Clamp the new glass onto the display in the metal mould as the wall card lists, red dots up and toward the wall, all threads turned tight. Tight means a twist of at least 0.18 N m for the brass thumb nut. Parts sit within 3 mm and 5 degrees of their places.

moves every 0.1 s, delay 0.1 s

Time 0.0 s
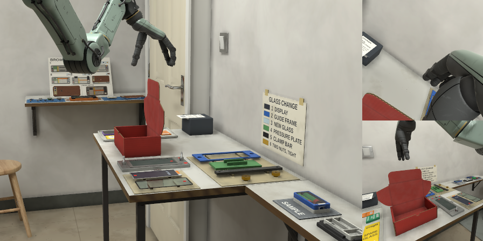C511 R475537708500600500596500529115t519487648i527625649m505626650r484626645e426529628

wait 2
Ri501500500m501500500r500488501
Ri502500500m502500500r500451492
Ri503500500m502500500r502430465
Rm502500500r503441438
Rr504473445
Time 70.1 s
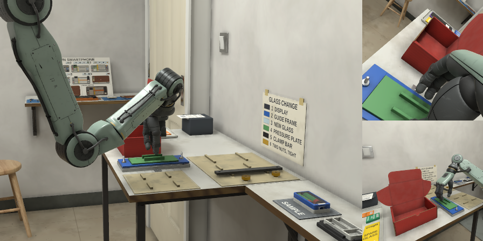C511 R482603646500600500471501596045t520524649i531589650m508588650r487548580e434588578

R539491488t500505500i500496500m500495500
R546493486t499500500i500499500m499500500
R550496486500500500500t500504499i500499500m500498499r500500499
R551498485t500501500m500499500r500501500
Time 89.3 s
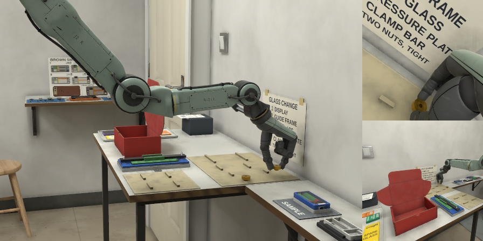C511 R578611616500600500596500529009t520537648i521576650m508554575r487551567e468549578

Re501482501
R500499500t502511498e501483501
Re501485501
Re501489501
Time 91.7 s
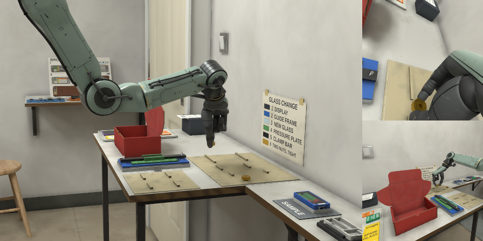C511 R523598644501600500510500600009t520537649i521576650m508554575r487551567e446553579

R456506522500476502500
R462509519500479502500
R470510515500483501500
R481511510500488501500
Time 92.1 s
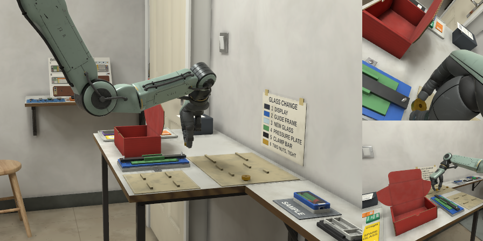C511 R506602652501600500478501597009t520537649i521576650m508554575r487551567e443554582

R491511505500493501500
R497507501501497501500
hold
R500500500
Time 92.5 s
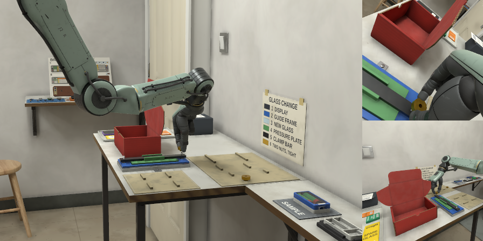C511 R504605653500600500471500596009t520537649i521576650m508554575r487551567e443554582

R500499500500500500500
hold
R500500501
R500501501
R500502501
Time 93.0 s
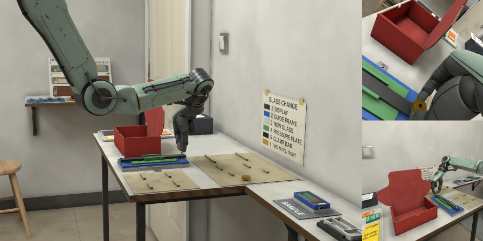C511 R504605654500600500471500596009t520537649i521576650m508554575r487551567e443553583

R500503500
R500504500
R500505500
R499504500
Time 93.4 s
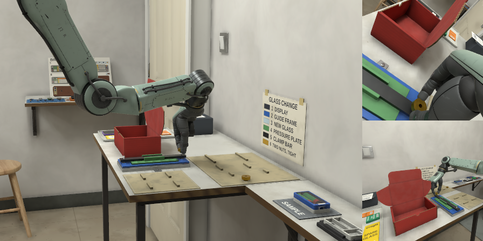C511 R504607654500600500471500596009t520537649i521576650m508554575r487551567e443553583

R499503499
R500502499
R500501500
hold
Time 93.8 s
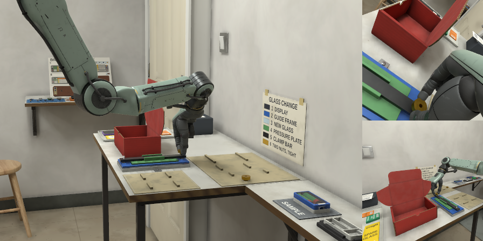C511 R504608654500600500471500596010t520536649i521577650m508554575r487551567e443554583

hold
Rt500506499i501494499
Rt499500500i500499500
Rt500499500i500501500
hold
Rt500499500i500501500
Ri500501500
Rt501499500i500501500
hold
R502500501t500499500
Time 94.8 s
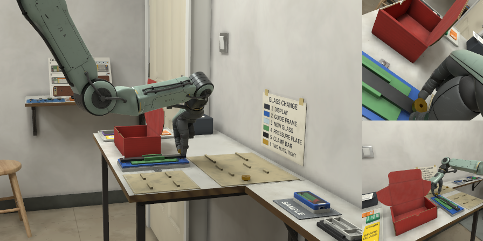C511 R504608654500600500471500596013t520534649i521579650m508554575r487551567e443554583

R507500503t500499500m500499506r500498505
R506500505t499499500m500498509r500499506
R498500508i499500500m500499510r500499508
R490500505r500499507
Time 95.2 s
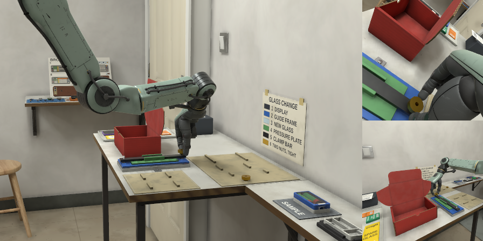C511 R505608656500600500471500596015t520531649i521579650m508552584r487550574e445552584

R483500497
R485500491500499500500m500500502
R494500487t503506499
R506500489t501503499
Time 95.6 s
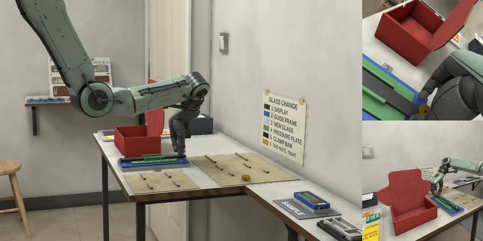C511 R500608653500600500471500596014t519533649i520579650m508552587r487549578e440555581

R516500496t500501500m500500502r500500501
R519500504t500499500
R516500511i500497499
R505500512i501495499
